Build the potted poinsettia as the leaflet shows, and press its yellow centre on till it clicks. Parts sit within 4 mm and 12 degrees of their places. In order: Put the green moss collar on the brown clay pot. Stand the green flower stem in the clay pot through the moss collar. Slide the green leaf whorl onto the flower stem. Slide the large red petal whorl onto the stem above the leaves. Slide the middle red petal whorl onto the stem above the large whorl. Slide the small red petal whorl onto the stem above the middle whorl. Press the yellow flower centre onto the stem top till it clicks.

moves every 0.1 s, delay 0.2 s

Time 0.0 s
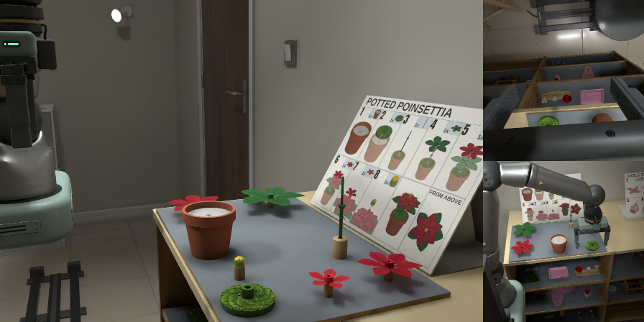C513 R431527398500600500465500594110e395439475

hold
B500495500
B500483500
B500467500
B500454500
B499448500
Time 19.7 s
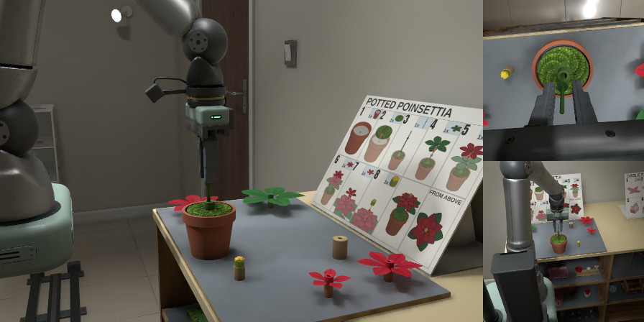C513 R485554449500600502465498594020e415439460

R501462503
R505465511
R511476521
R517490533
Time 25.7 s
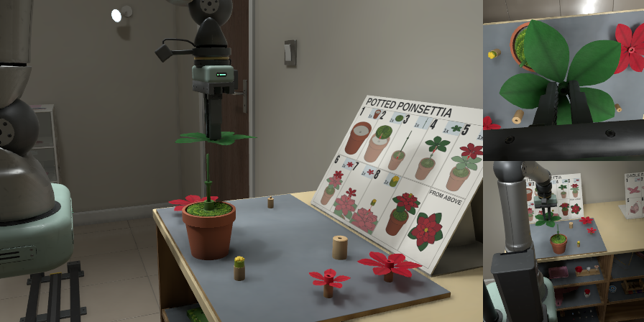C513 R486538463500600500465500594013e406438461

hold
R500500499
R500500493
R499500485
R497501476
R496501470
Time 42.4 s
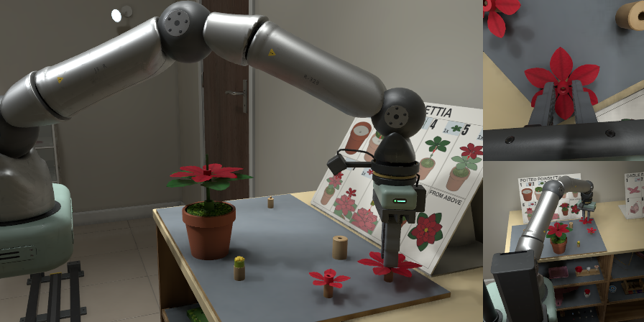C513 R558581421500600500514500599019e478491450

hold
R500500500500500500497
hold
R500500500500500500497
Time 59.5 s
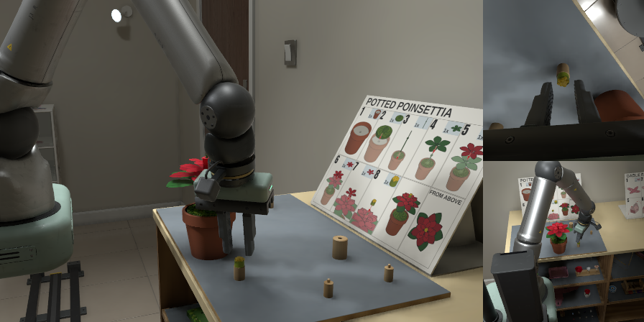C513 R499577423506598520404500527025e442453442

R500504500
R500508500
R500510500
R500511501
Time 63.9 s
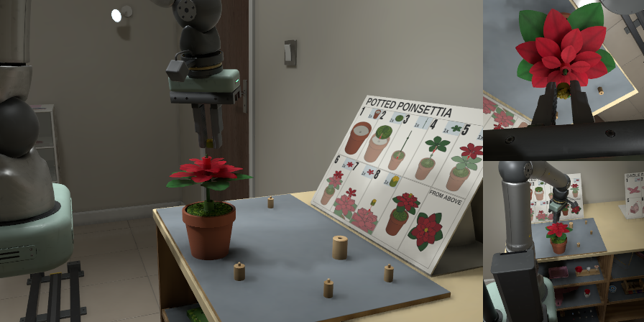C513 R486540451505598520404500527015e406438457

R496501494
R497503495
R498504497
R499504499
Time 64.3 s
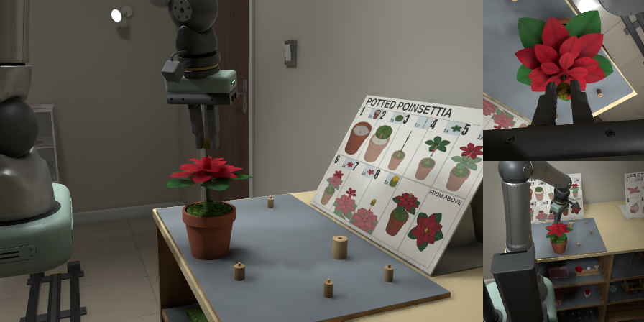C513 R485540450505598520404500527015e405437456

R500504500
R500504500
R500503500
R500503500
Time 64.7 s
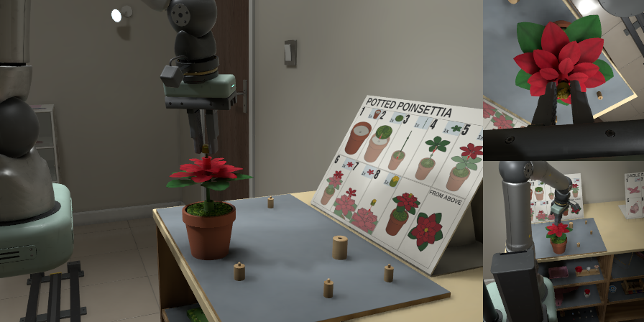C513 R484542449505598520404500527015e406438456

hold
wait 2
R501501500
R501502500501500500500
R500503500
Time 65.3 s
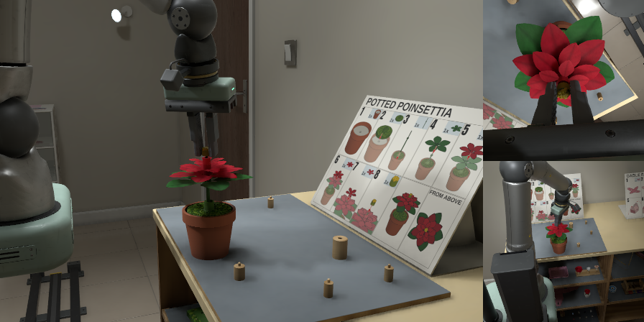C513 R484543449505598520404500527015e407438456

R500503500
R500504500
R500506500
hold
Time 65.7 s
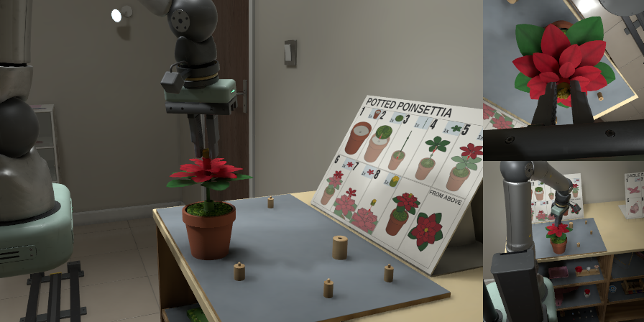C513 R485544449506598521404500527015e407438456

hold
R499503500
R499502500500500501510
hold
R500501501500500500500
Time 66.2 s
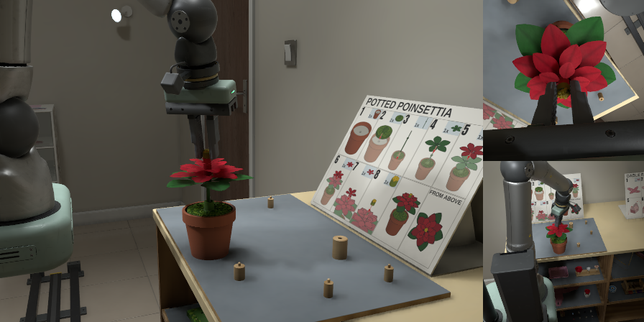C513 R485544449506598521404500527015e408438456

hold
hold
hold
R500495499
R500488499500500500535
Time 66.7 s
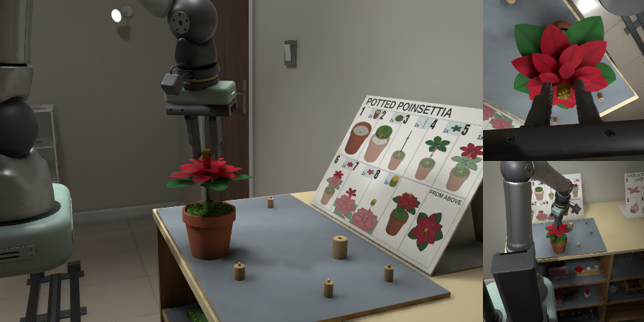C513 R485544449505598521404500527025e408438456

R499477497497500501500
R498468493494500502500
R496465486490500502500
R494467480488500503500
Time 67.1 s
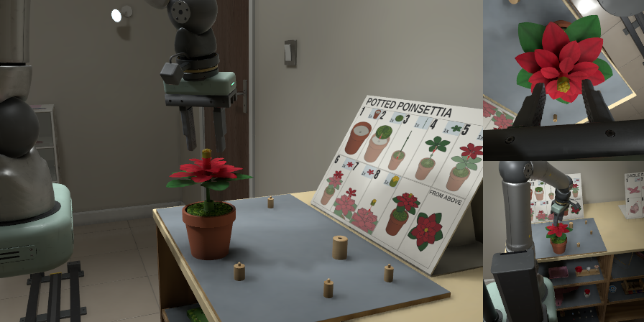C513 R484539448505598519404499527057e405437456

R494473479489500503500
R495480481492500502500
R496487486496500501500
R497492492
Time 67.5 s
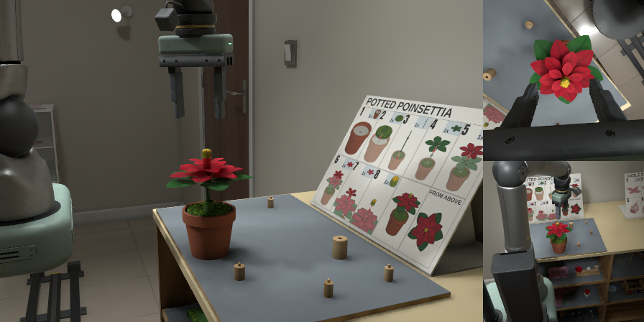C513 R482526442502600505404500527060e398437457

R499497497
R500500499
hold
hold
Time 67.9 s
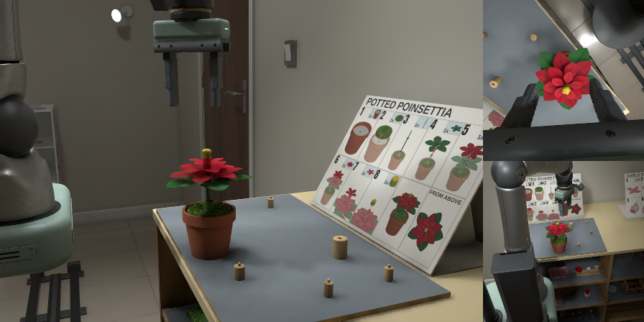C513 R481521437501600500404501528060e396437457

hold
R500500500
hold
hold
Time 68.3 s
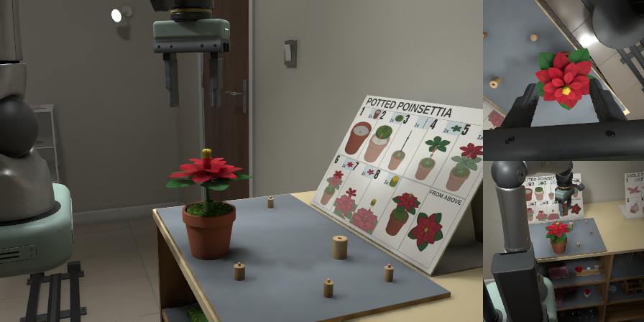C513 R481521437501600500404501527060e396437457

hold
hold
hold
hold
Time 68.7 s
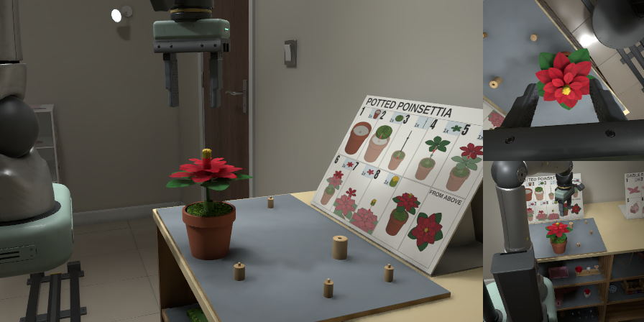C513 R481521437501600500404501527060e396437457

done
